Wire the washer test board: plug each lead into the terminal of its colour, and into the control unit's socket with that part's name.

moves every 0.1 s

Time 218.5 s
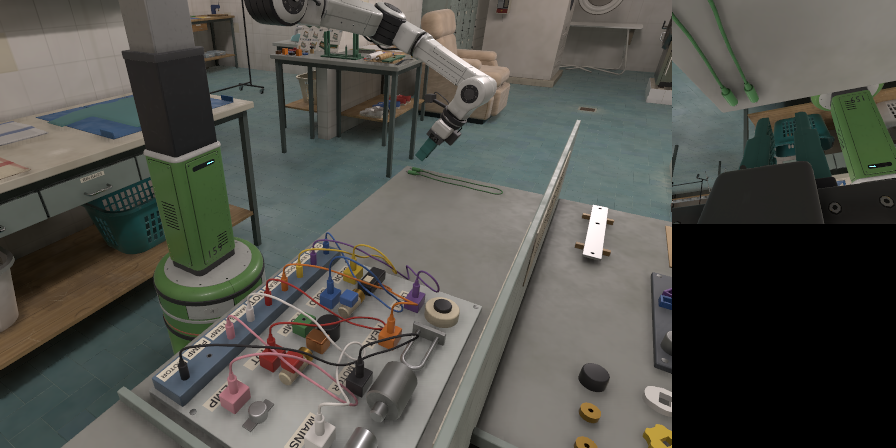C531 R563621540454584529446499416022e535535573

R516519523
R510512514501500501500
R505506507
R502502502
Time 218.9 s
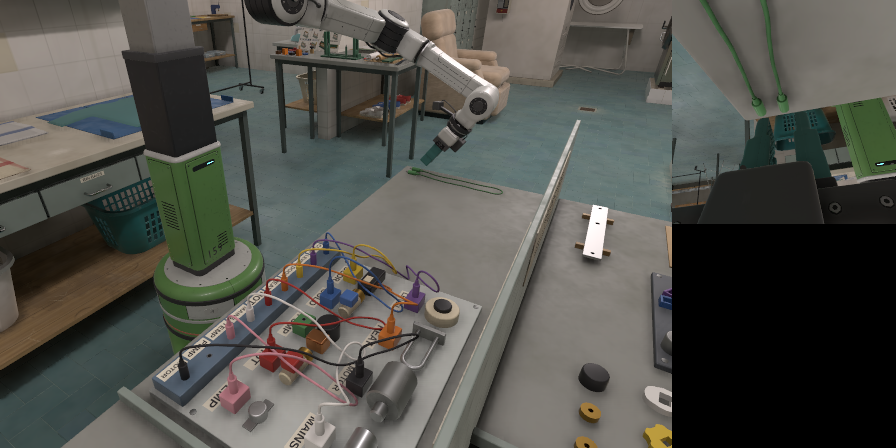C531 R568627547451582530447499415022e536539570

hold
hold
R498501501502500501500
R495503503503500504500
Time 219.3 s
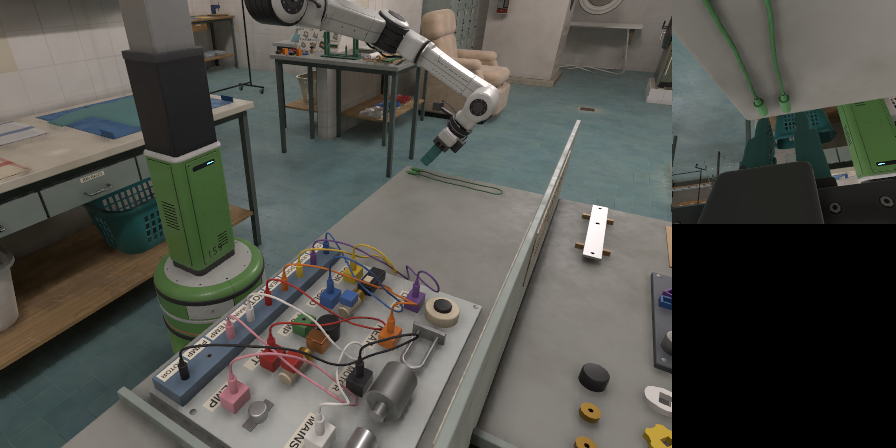C531 R567627548450581531447500415022e537539569

R491507505505501507500
R488509506506502509500
R487511507507502510500
R488513508507501510500
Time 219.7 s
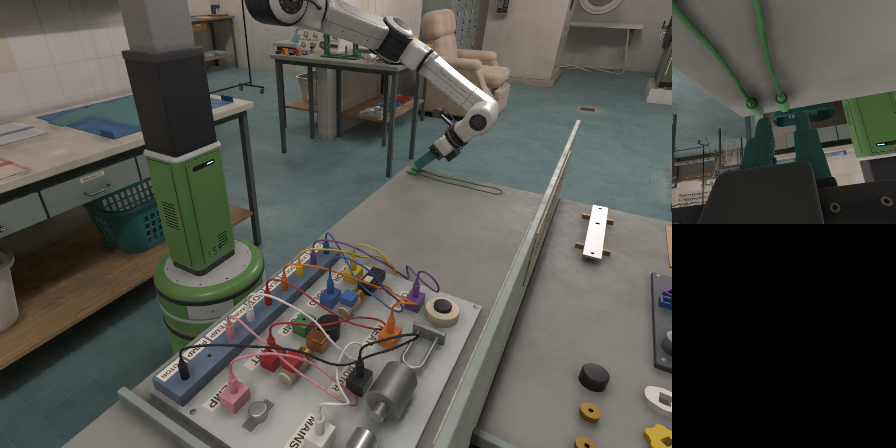C531 R563631550441570539445500416022e539543564

R490515506506501508500
R492515505504501505500e504511487
R495512503
R497508502500500501500
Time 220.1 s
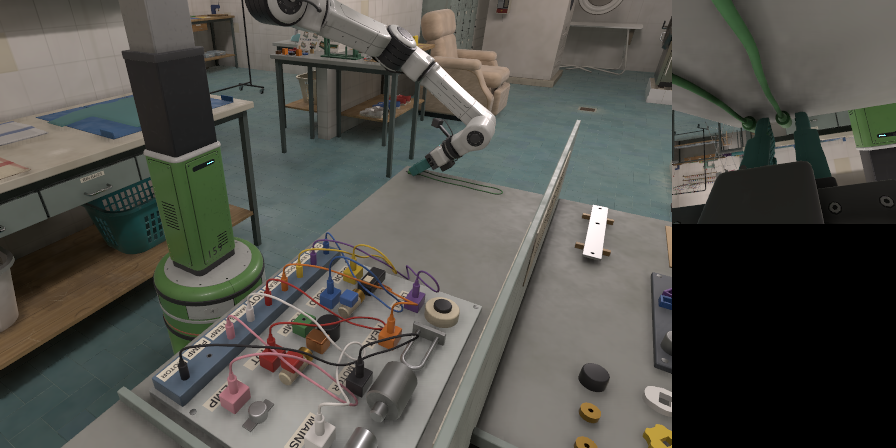C531 R560637552437564543445501417022e540548559

hold
R499501500500500500500
hold
R500501500500500500479
hold
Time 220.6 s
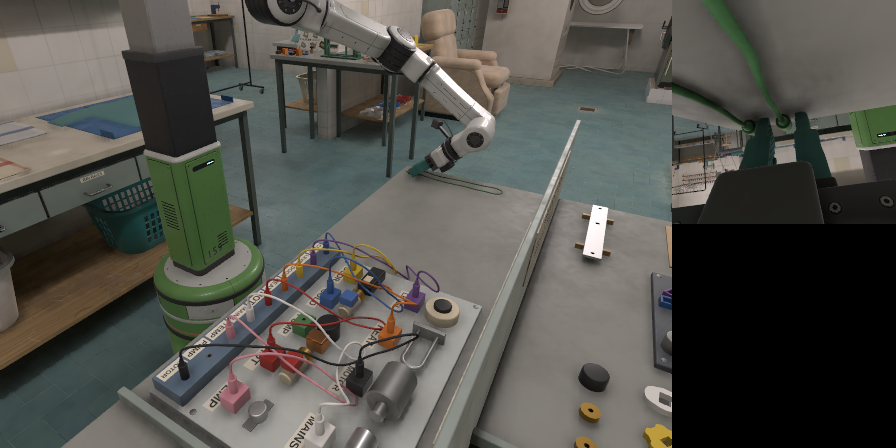C531 R560637552436564543445500417022e540549559

hold
hold
hold
hold
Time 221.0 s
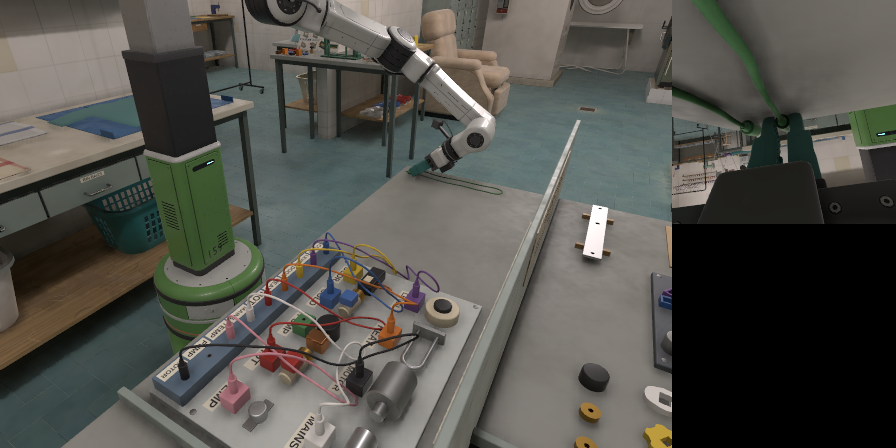C531 R560637552436564543445500417012e540549558

R500501501
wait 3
R499496500500500499500
R498489498
R496477491499500497500
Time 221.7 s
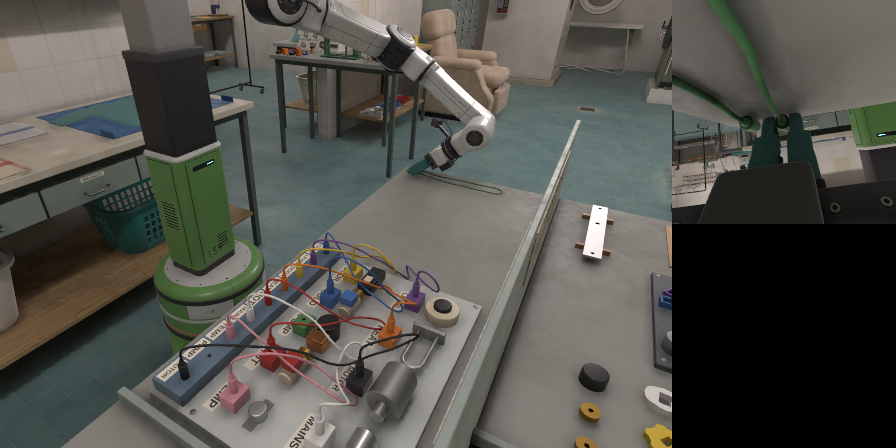C531 R559636552437564543445501417012e540547560

R494467485497501496500
R491459479495502493500e493470525
R488457474494502492500e492469524
R486457469493502491500e492469521
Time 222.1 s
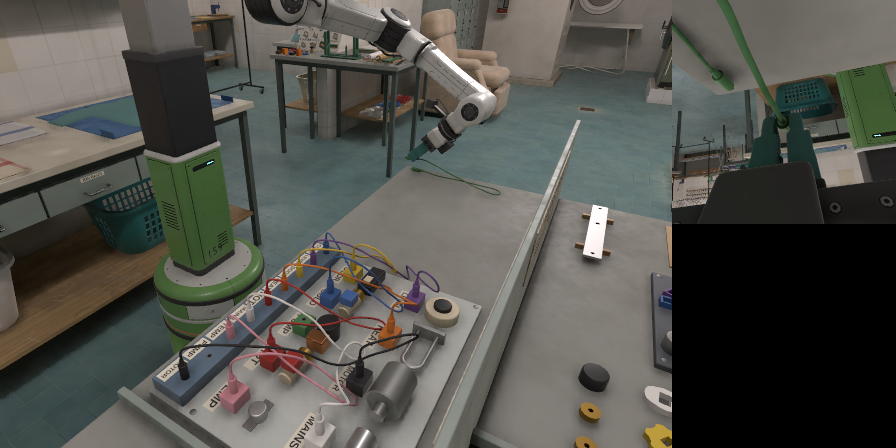C531 R556620543445573540442501418012e537536570

R485460465492502490500
R483466461492502490500
R481473457492503491500e494499507
R479483452492503491500e501501499
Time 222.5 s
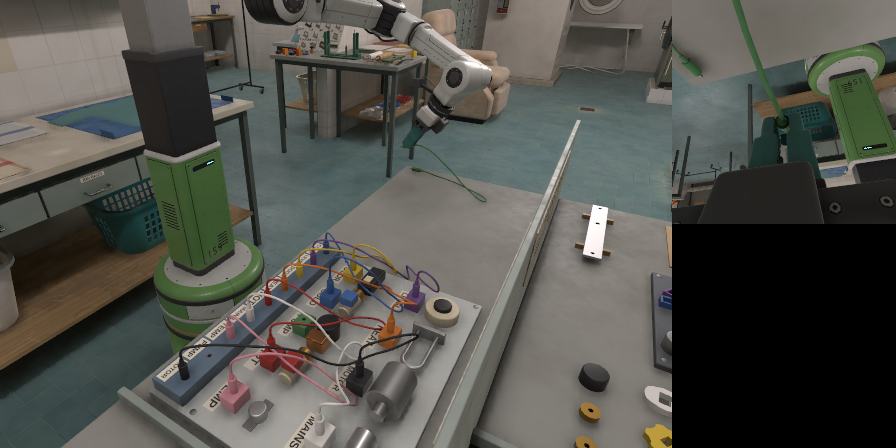C531 R549606528457584533439501421011e534529575

R478491449492502490500e507501492
R477496448492502490500e510505487
R476499448492503490500e512511482
R476501447491503491500e513514480
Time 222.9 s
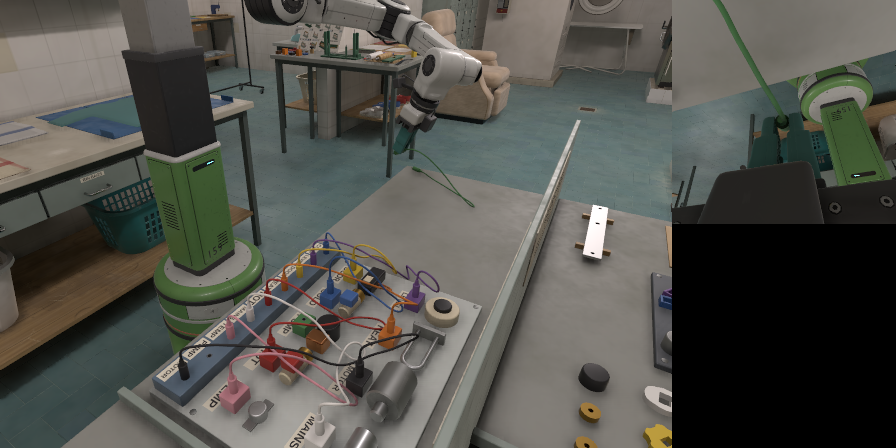C531 R539603506472593525436501423011e538531570

R477502447491503491500e515515474
R477501447491502491500e516516469
R476501447491502490500e517515465
R476501447491503490500e518514460
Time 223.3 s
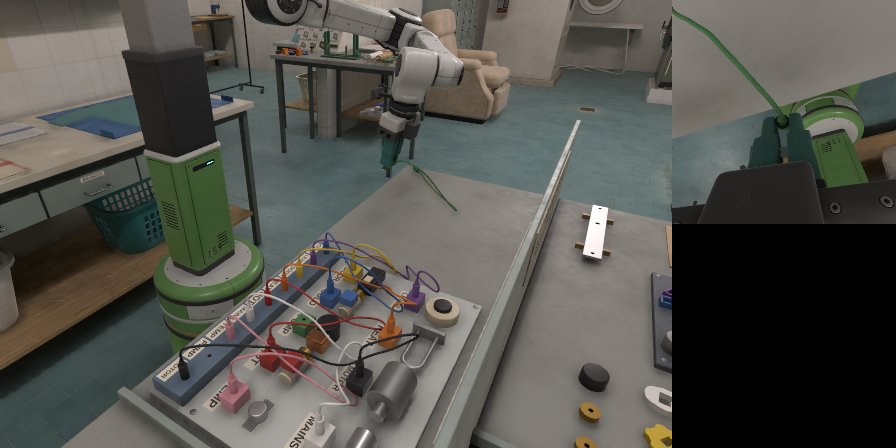C531 R530604484486598514434501425011e545537558

R477501447491503491500e517514454
R477501446491503491500
R477500447491503491500
R476499447491503491500
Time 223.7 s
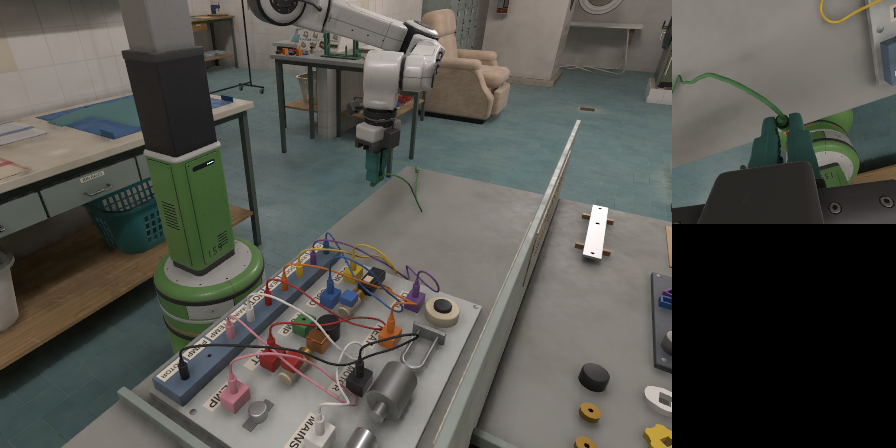C531 R520604462499600502430501428011e552544537

R476500447491503491500e508511441
R476500446490503491500e504509439
R477499447490503491500e499508439
R477499447490503491500e495508440
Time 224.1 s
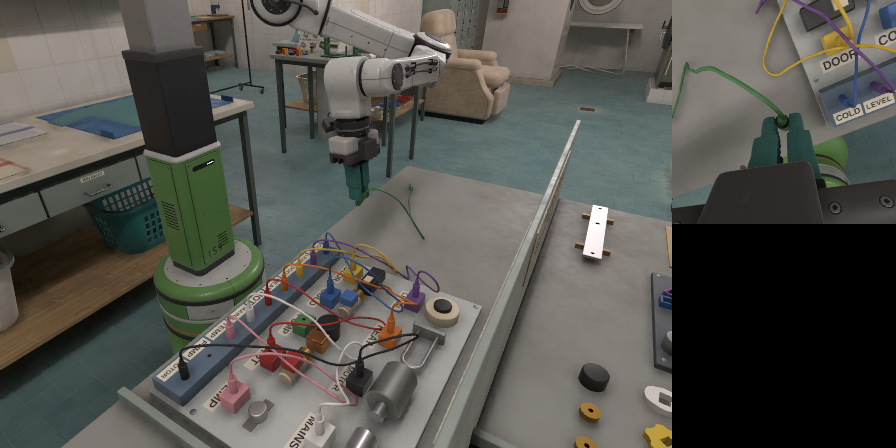C531 R510604439512599488428501431011e554548511

R476500447490503491500e490507439
R476499446490503491500e487505440
R476499447490503491500e484503443
R476499447490503492500e481502446
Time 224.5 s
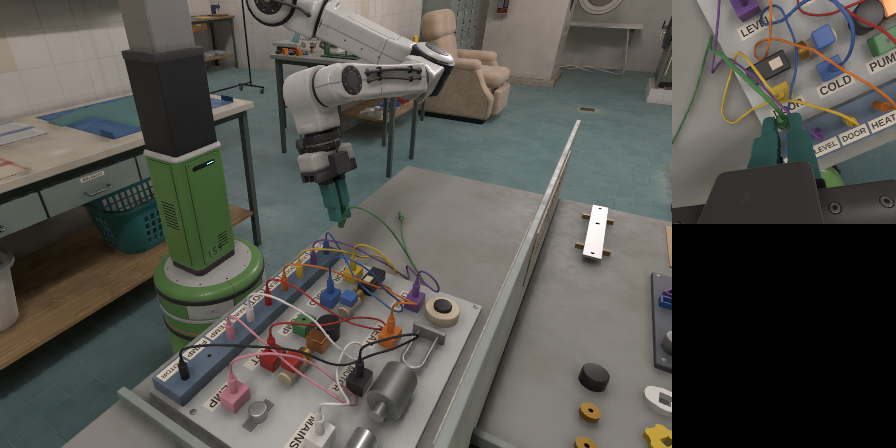C531 R500604417524594475425501434011e548550486

R476499447490503492500e478501449
R476502447490503492500e476501452
R477507449490503492500e474503457
R480517455490503492500e474508466
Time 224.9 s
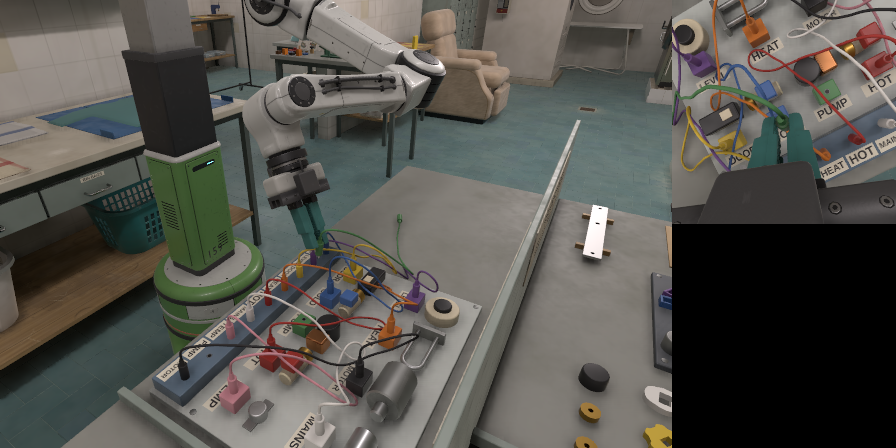C531 R490606395533586461423501437011e538551466

R484526462490503492500e475511474
R489531472492502494500e479514484
R493531482494502496500e484514492
R497523491
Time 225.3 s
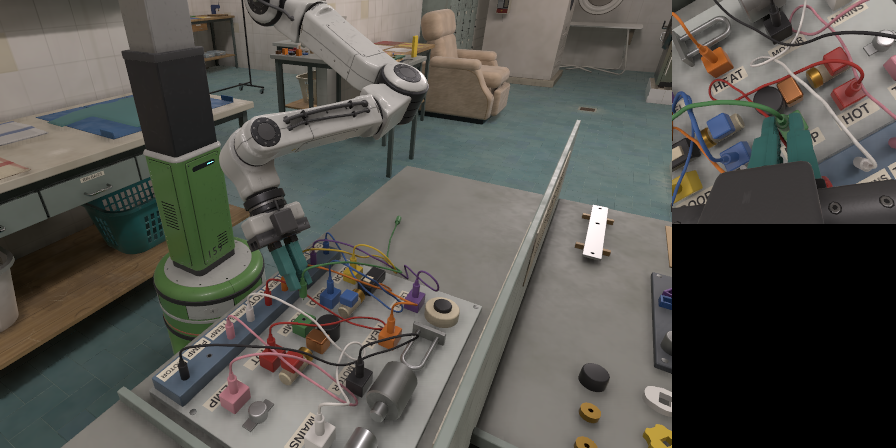C531 R484617382539578450421500439011e529556458

R499515497499501499500
hold
hold
hold
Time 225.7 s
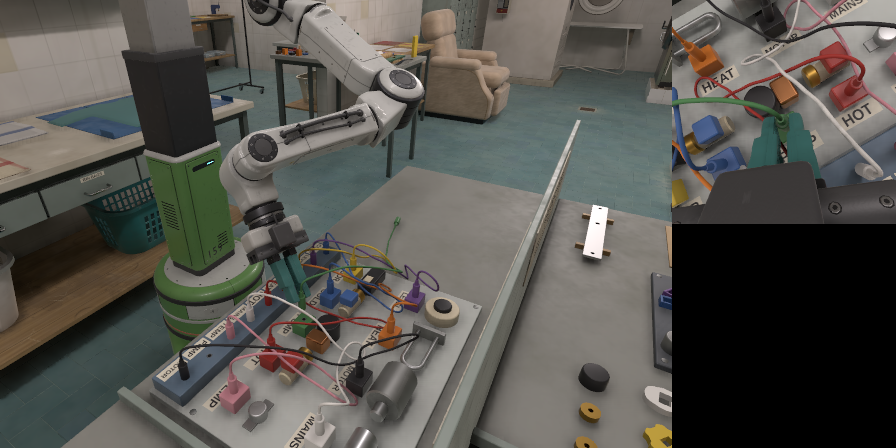C531 R484621381539577449420501440011e528558458

R502505501
R502509501500499500500
R501511500
R500509500
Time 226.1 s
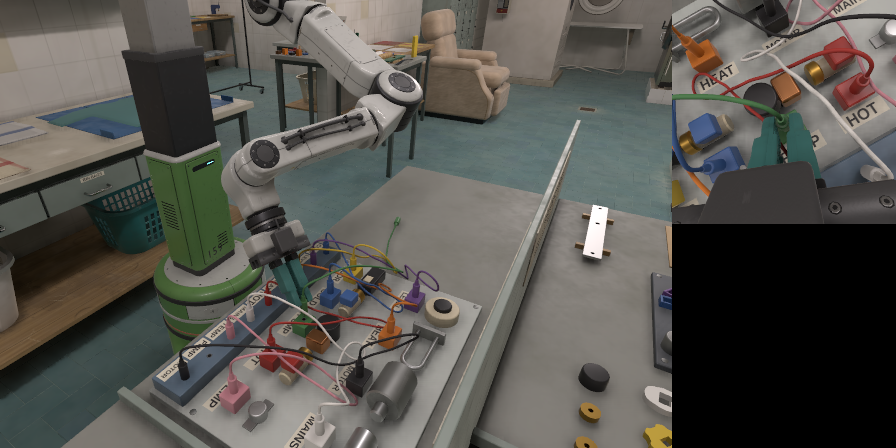C531 R484624381539577450421501439011e527559458

R500509500
R500508501
R500508501
R500509501
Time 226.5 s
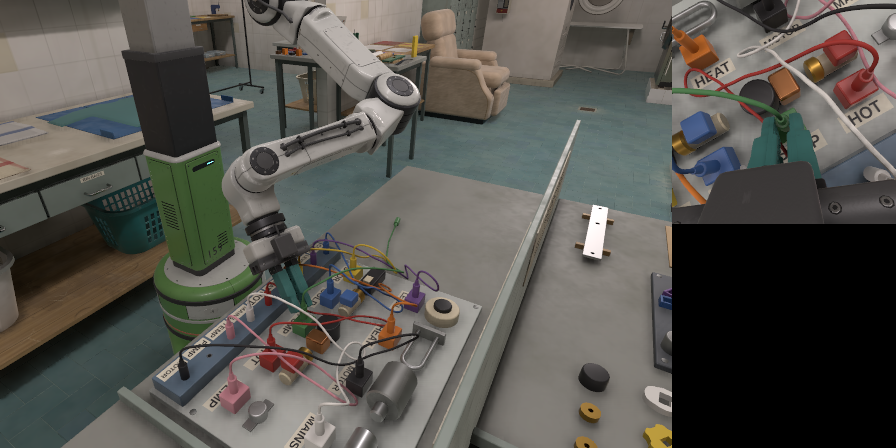C531 R484626381540576449421500439012e527561459

R500510502
R500510502e499502500
Re500500499
hold
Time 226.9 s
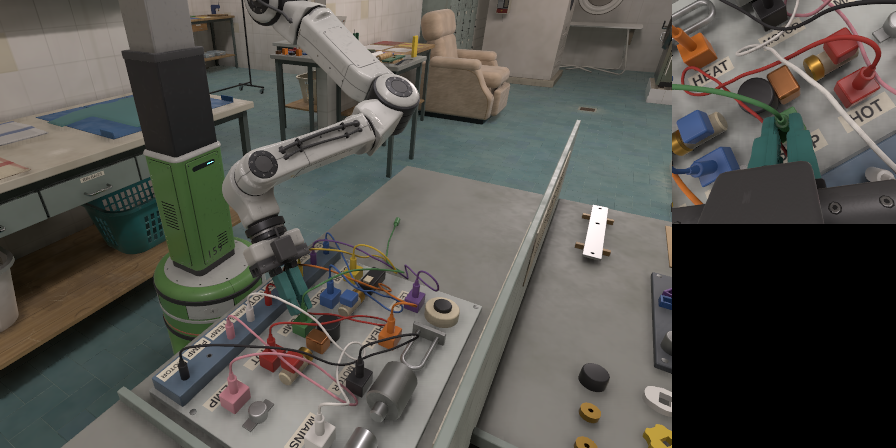C531 R484628381540576448421500439011e526561459

hold
hold
R500503502
R500499502
R500498502
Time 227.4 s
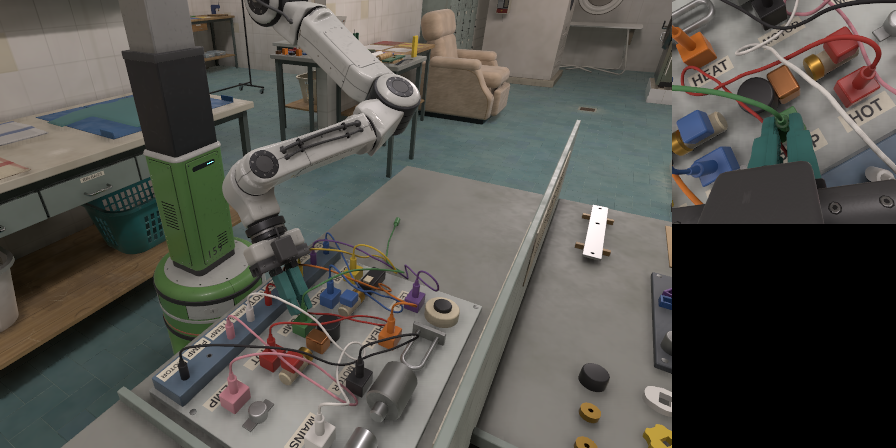C531 R484627381539577449421500439012e527561459

hold
hold
R500499500500500500500
hold
hold
hold
R500500500
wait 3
R500500500500500500511
hold
hold
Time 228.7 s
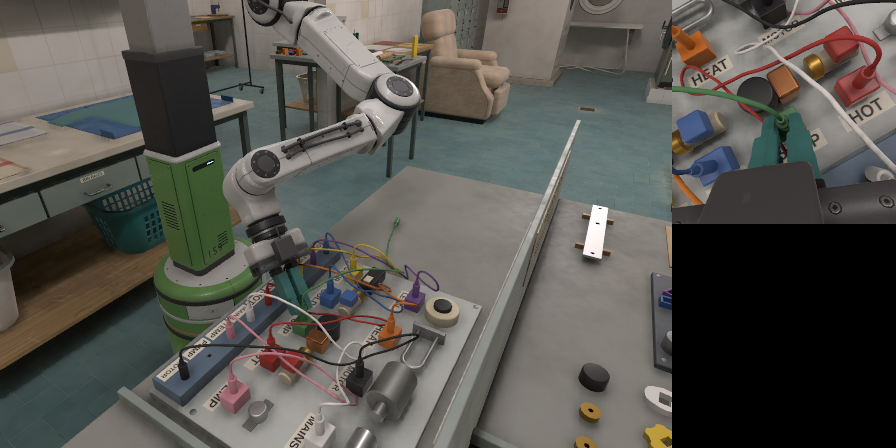C531 R484627381539577450421500439011e527561459

hold
hold
hold
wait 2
R499495503
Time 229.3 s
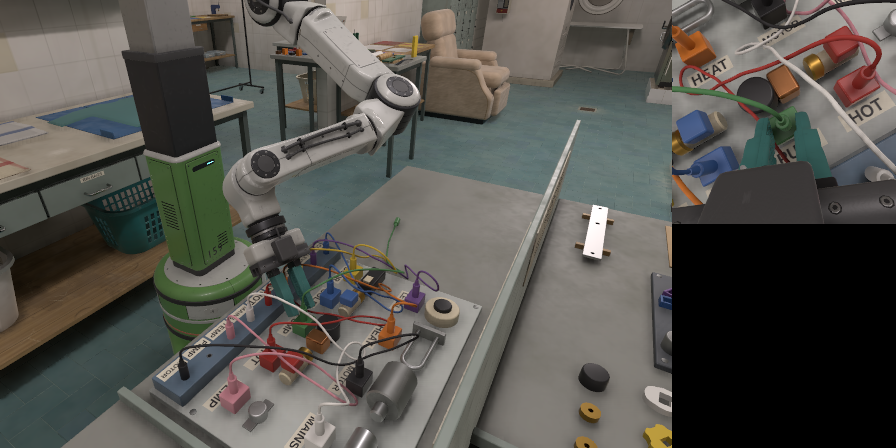C531 R484627382539577450421500439022e527561459

R498488506
R496479510502502501500
R495472513504504503500e512485502
R498466514508507505500e518479505
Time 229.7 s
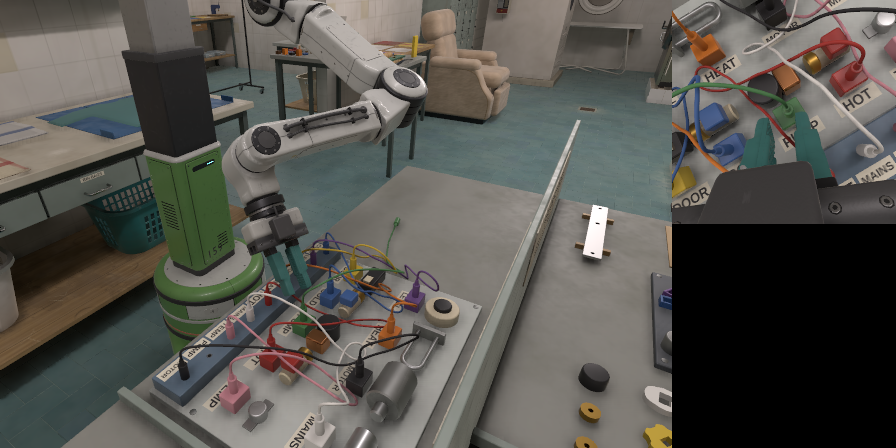C531 R483618386535580451418500442022e530558460

R501464516511510507500e522476509
R507467520512511508500e525476516
R512473525513512507500
R517481530514512507500
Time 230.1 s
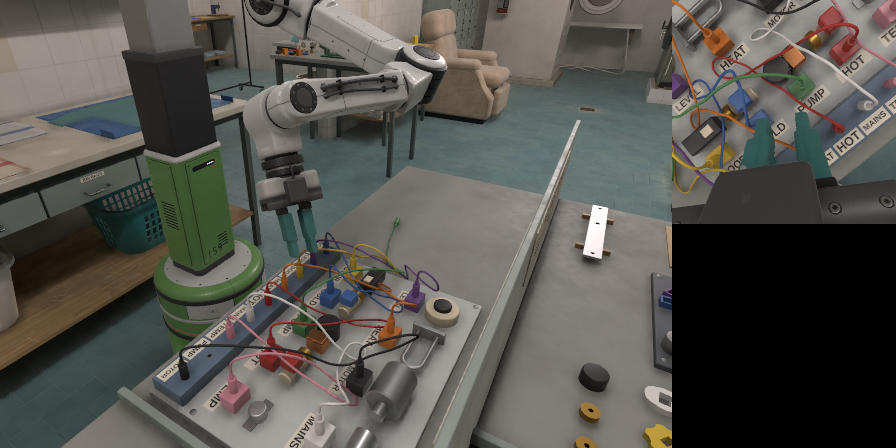C531 R486605395519590462410501456022e540548466

R520489534514512507500
R522495536514512506500e522487534
R523499537515512505500e519487532
R524500538515512504500e516487530
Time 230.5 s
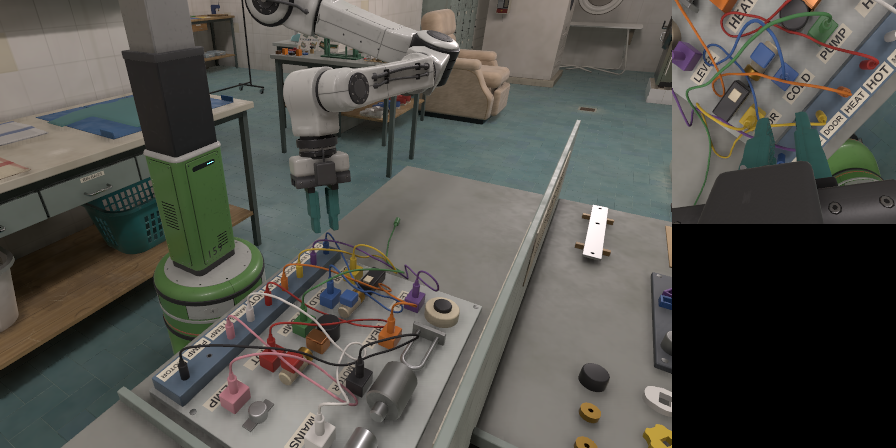C531 R495603410506598479404500473022e549543479

R524501538515512504500
R524500538515512503500
R524500538516512502500
R525501539516512502500
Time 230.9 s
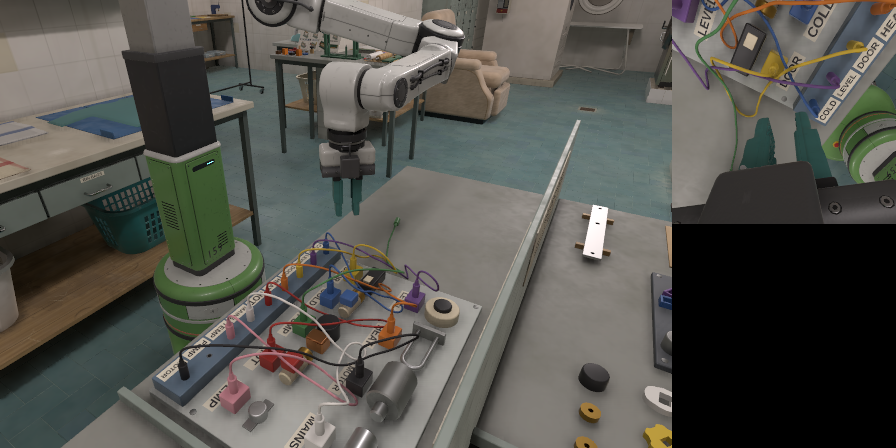C531 R505604426500600500400500490022e554538491

R525503538516512501500e507489518
R525506538516512500500e506487514
R524509537515512500500e504489511
R524513535515512499500
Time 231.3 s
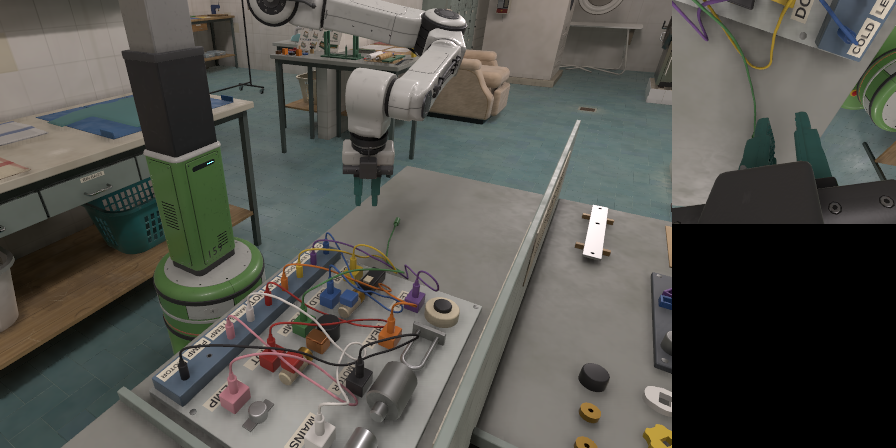C531 R516607442502598522400500508022e556534498

R524517534515512498500
R523521532515512497500
R522523531515511497500
R521525529515512496500
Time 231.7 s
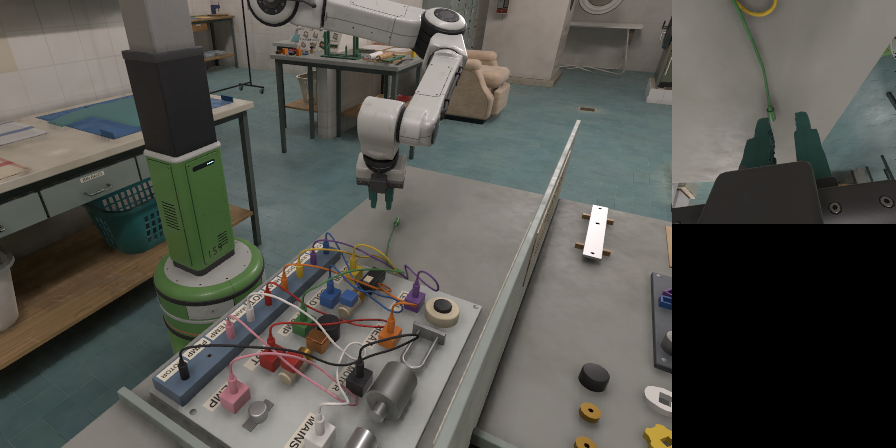C531 R525616455510590541403500525022e557534499

R520525528514511496500e498502490
R518523525512510496500
R516519521509507497500
R511514514505504498500
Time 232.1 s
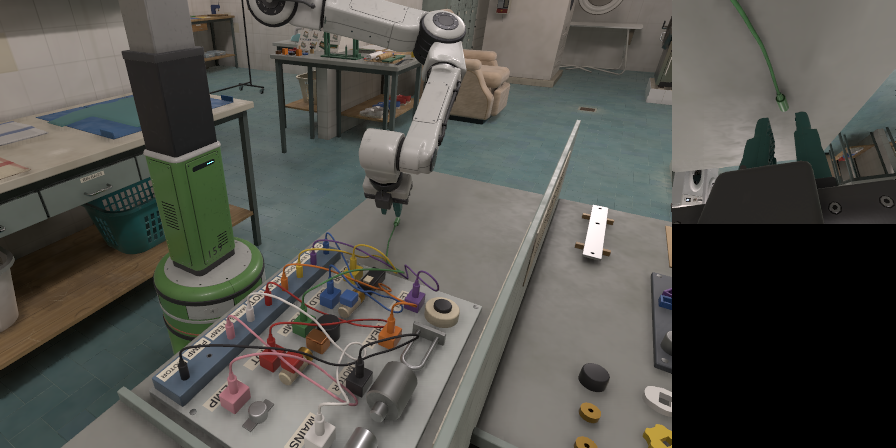C531 R533625465521582553407500537022e556536496

R507508508
R502503504
hold
hold
hold
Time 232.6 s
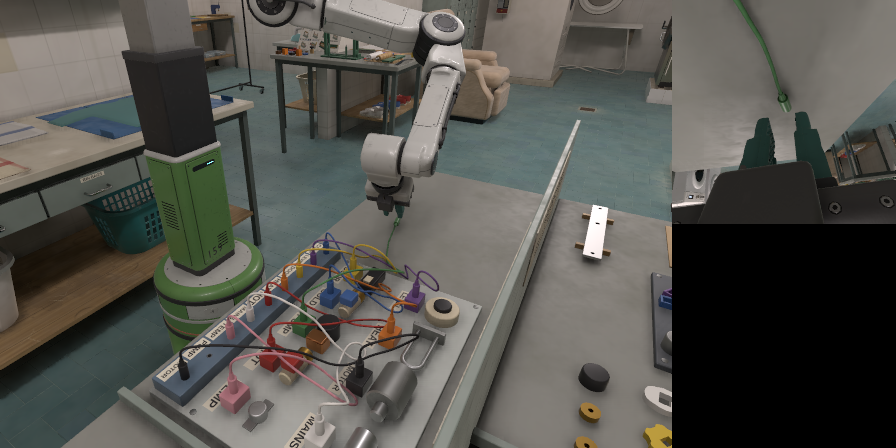C531 R534627467521582553407500537022e556536497

R501502502502500499500
R502504504504499498500
R503507508508498497500
R504509512511497496500
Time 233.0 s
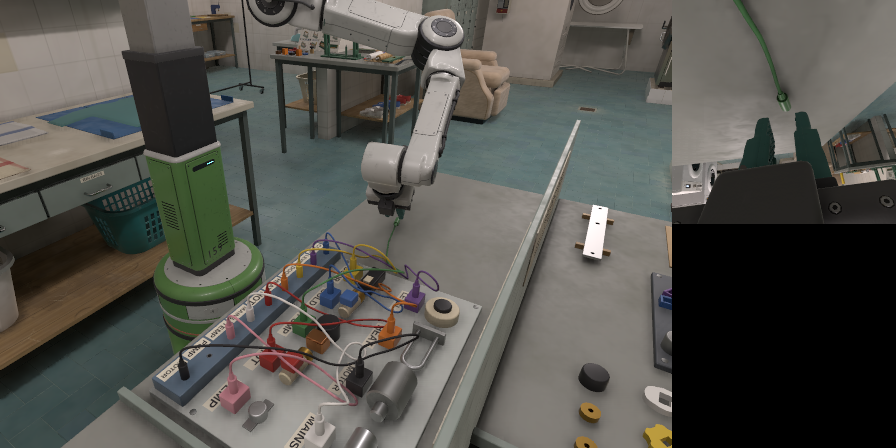C531 R535629469523576560407500535022e555538495

R504512514512497496500
R504513513511497496500
R503515511509498497500
R503515509506499497500
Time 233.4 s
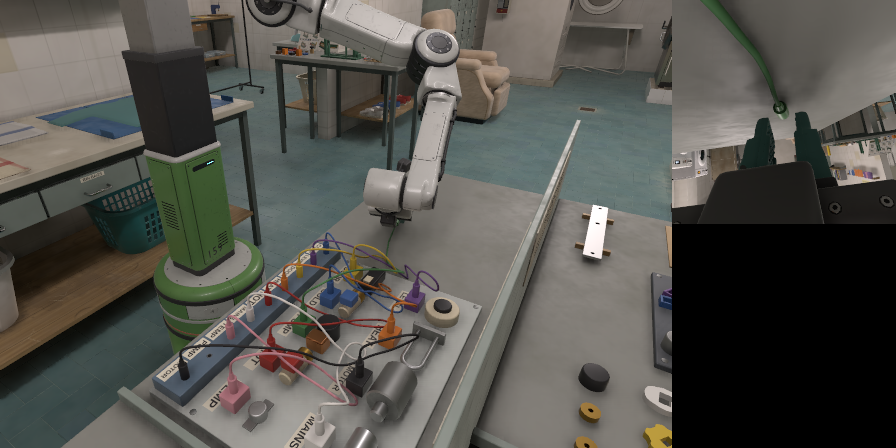C531 R536635474524565572405500532022e552544490

R502512506
R501508503
hold
R500501500
R500501500500500500478
hold
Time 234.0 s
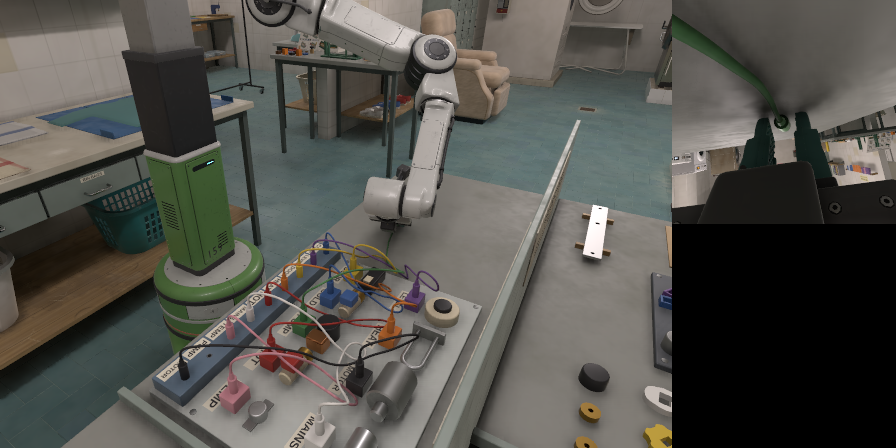C531 R537637475525564573405500532022e551547490

hold
hold
hold
hold
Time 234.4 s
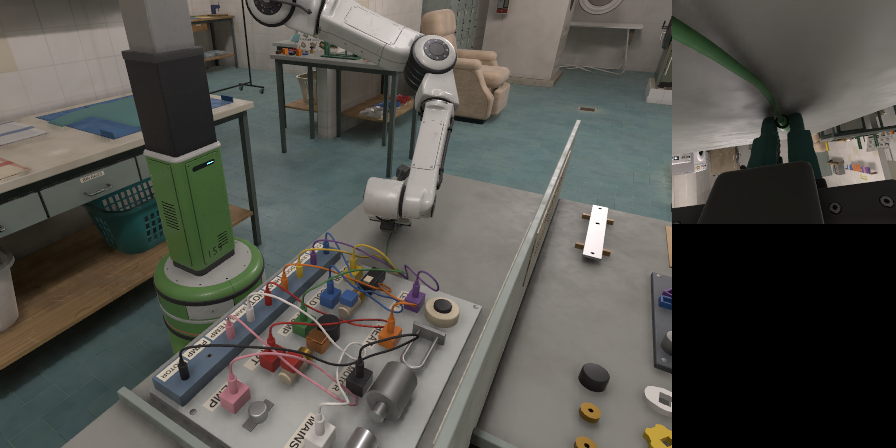C531 R537637475524564573405500532012e551547490

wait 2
R500496499499500500500
R498489497
R493477492497498501500e506484502
R488467487494496502500e508479504
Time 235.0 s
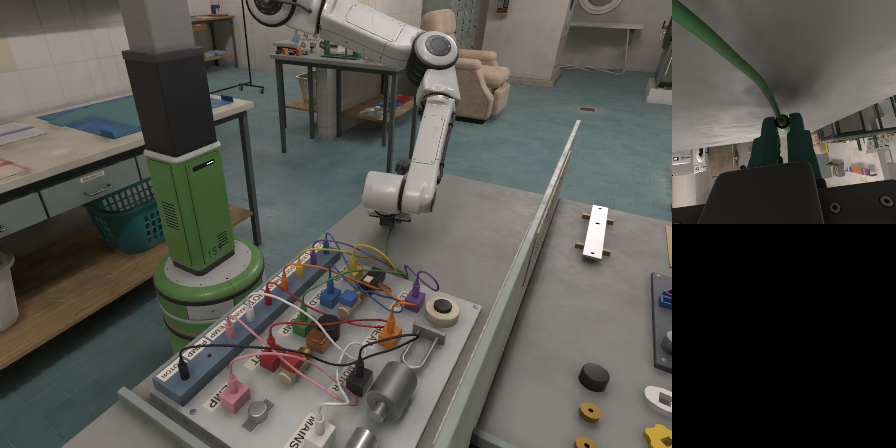C531 R535633474523566572405500531012e552544490

R484459481491494503500e509476508
R480456476488492503500e509470505
R479456471487491503500e508465500
R481459466486491503500e505472498
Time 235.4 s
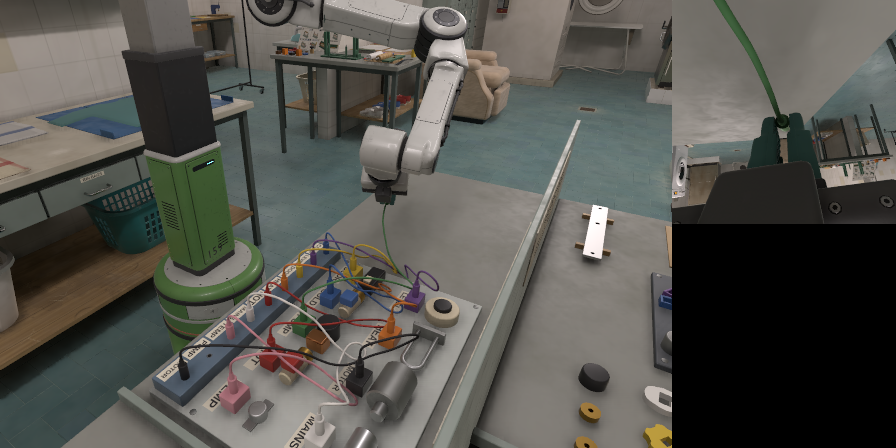C531 R528615464514577562402501521012e556532492

R487466459486491503500e502482496
R495474453486491503500e500488493
R503483447486491502500
R509491444485491501500
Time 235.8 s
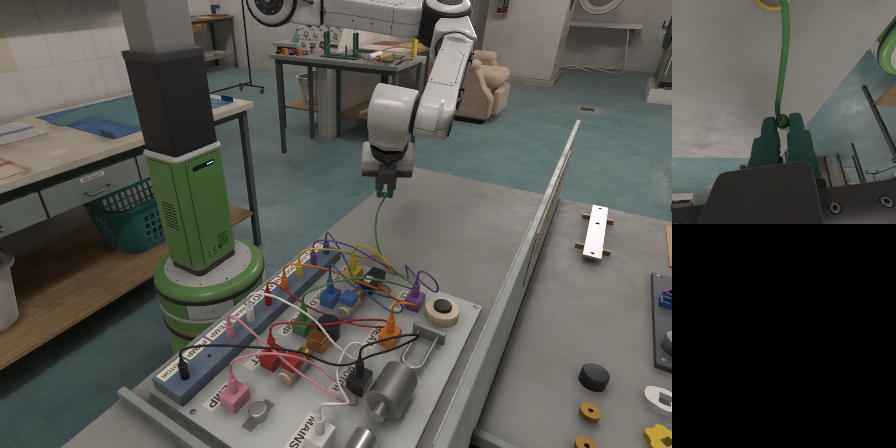C531 R525604445504589546400500508012e556526489

R510498442485491500500
R508501441485491500500e494503482
R499502441485491499500e491507477
R491501441485491499500e489512476
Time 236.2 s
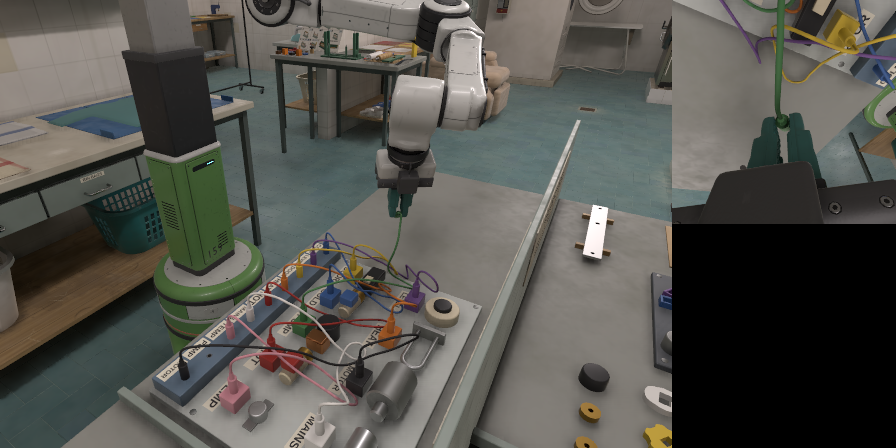C531 R528603421499596527400500494012e553528481

R480502443485491498500e488513476
R473502446485491498500e487509475
R467501449485491497500e486506474
R465500452485491497500e485505474
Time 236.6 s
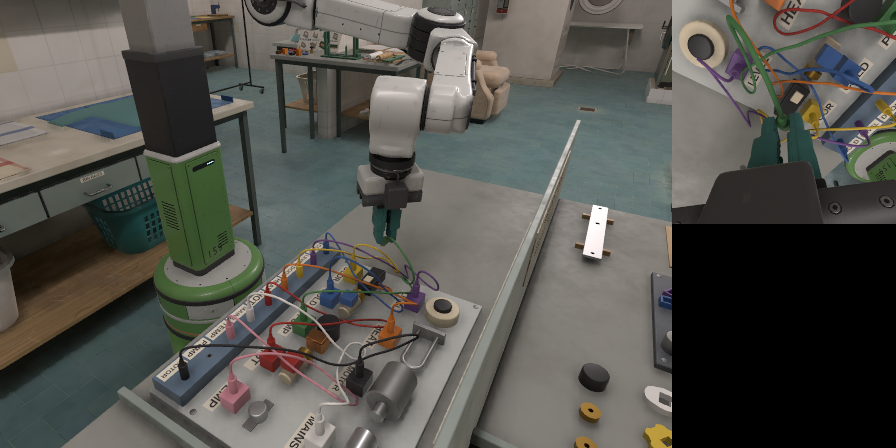C531 R518603398499600506402500481012e548532470

R460501456485492496500e484504474
R456500461485492496500e483503474
R451500468485491496500e482502474
R449500474486491496500e480501473
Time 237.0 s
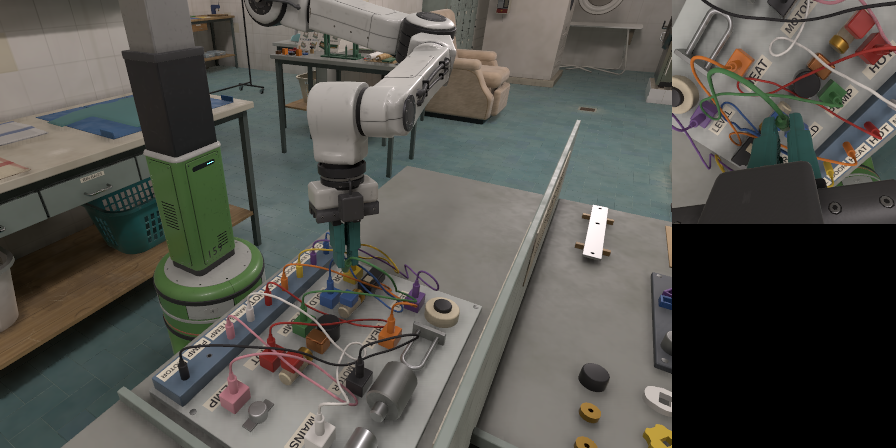C531 R500603381505599486405500469012e540533459

R447499478486491495500
R446499481486491494500
R446498483486491494500
R446499484487491494500e462501466
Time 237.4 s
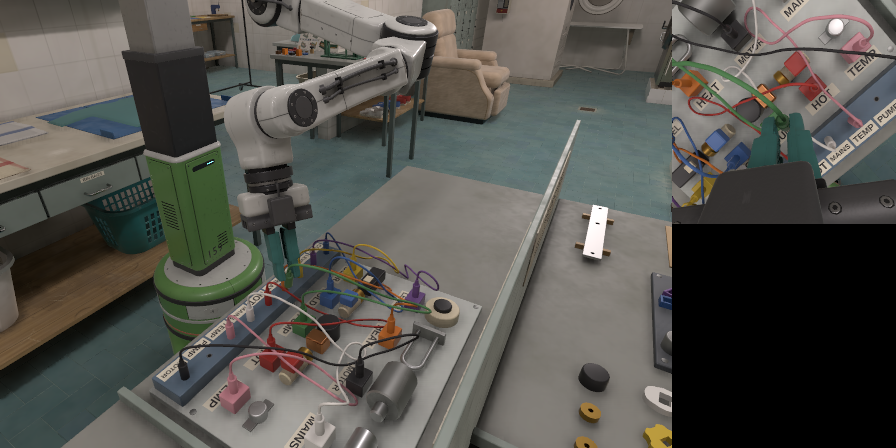C531 R478603373516593468410500457012e529534446

R447502484487491493500e456501465
R449506484487491492500e450504466
R456516485488491492500e447512471
R463525485489492493500e449517478
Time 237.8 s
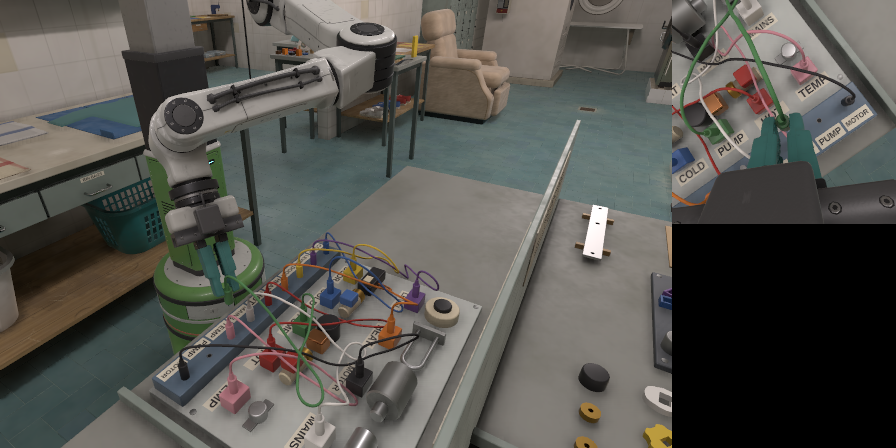C531 R457606366530584455416501445012e509536433

R474531488491494494500e458520487
R485530491493495496500e470519494
R493523495e482514498
R497514498
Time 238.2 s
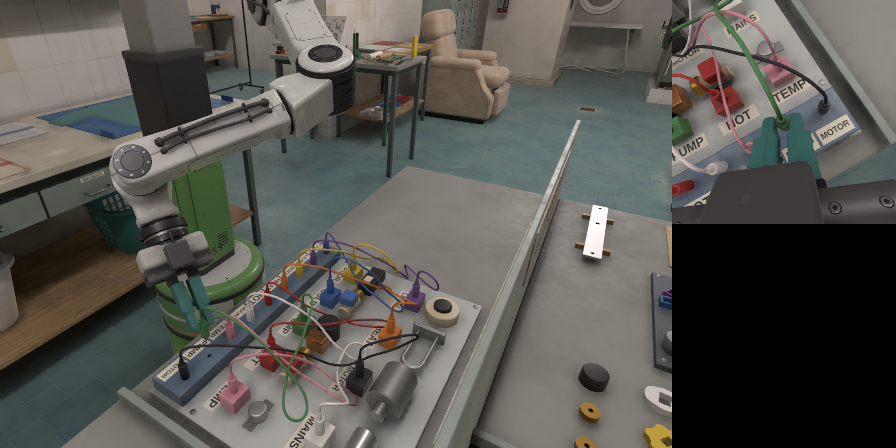C531 R449618362539577449421500439012e495543429

R499506500
hold
hold
hold
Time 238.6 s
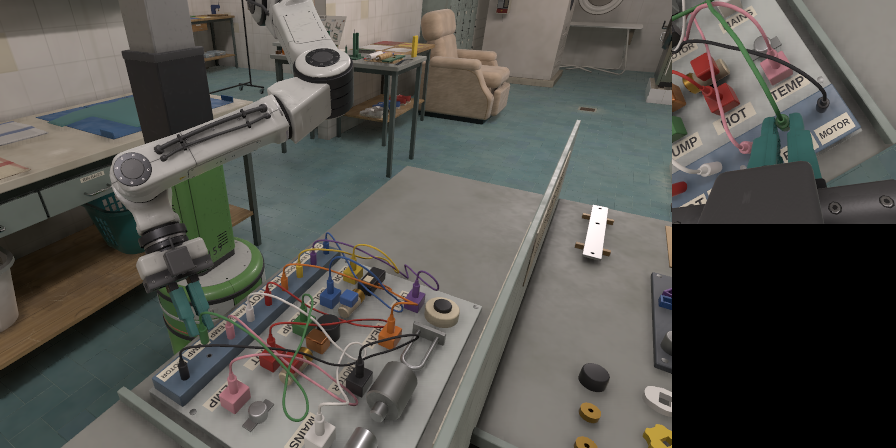C531 R449620362538577449420500439012e494544429

R501506500500500499500
R502513499
R501515500
R501511500499500500500
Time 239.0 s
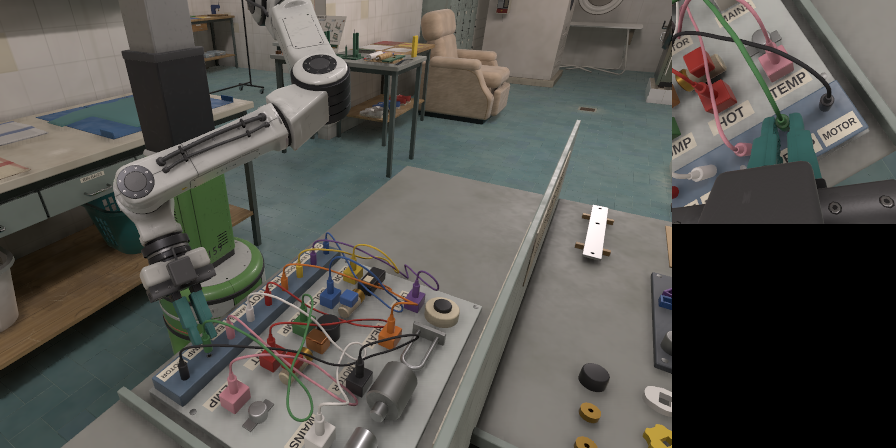C531 R449624362539577449420500439012e493547429

R500508501
R500508501
R500508502
R500509502
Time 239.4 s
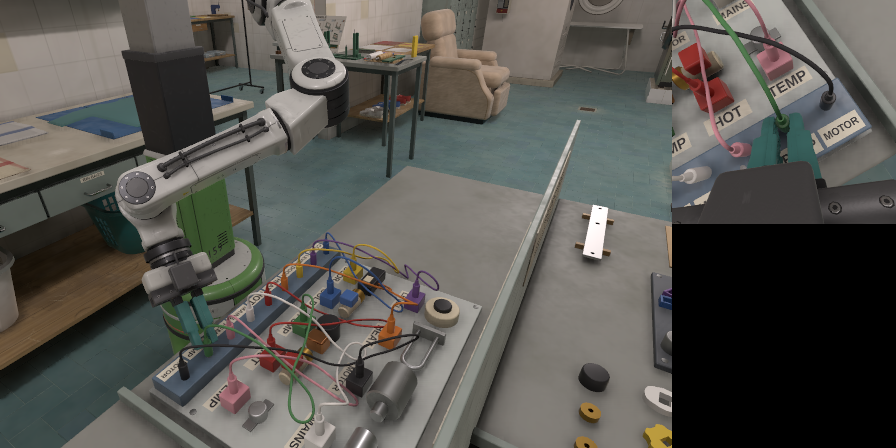C531 R449626362540575448420500439012e493548430

R500510502
R500511502
hold
hold
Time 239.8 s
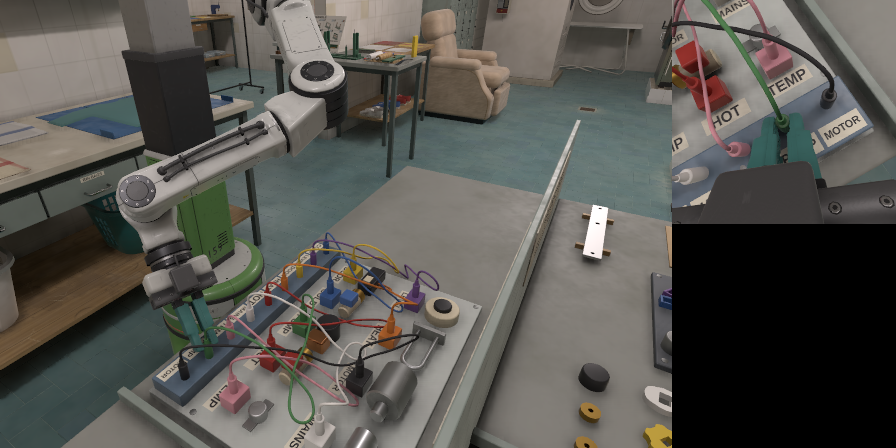C531 R449627362540575447420500439012e492549430

hold
hold
R500502502e501497499
R500498502
R500497502
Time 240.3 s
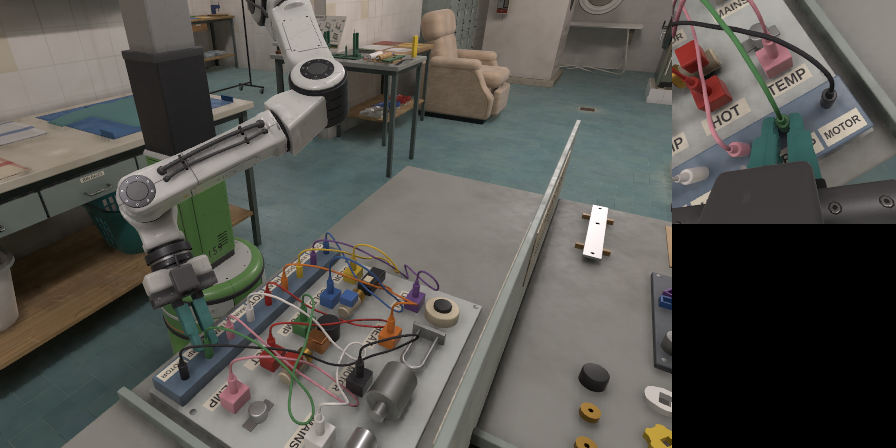C531 R449627362539576448420500440012e492548430

hold
hold
R500499500500500500500
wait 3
R500499501500500500510
hold
hold
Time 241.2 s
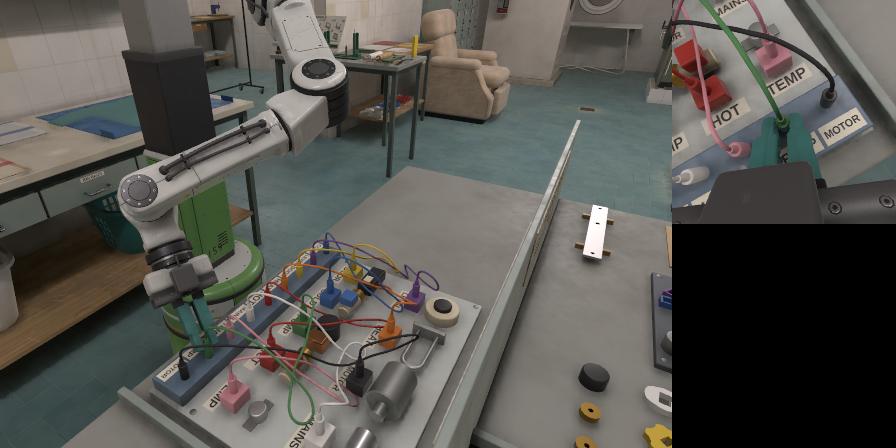C531 R449627362538576448420499440012e493548430

hold
hold
R500500500
hold
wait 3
